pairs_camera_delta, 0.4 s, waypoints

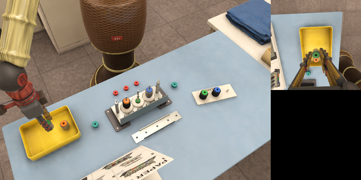R -327 122 789, 0 57 82, -51 -71 49, 30. Base. Camera 817, 0 -57 -82

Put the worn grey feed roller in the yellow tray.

position x=+1 y=+2 z=+4 rotation rx=+0.0 ry=-0.1 rz=+0.0 grip=-7
